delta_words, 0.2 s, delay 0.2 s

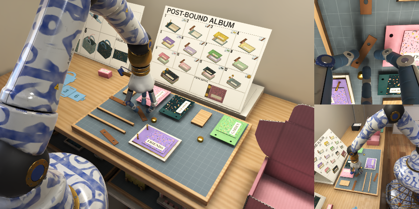R -52 607 732, 0 100 0, 91 0 41, 32, tips 0 -24 147, 21 12 147, -21 12 146. Base. Camera 658, 0 63 78, 100 0 0

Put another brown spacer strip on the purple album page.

R down 10 tipaway 0 open 1t500500500i500500500m500500500
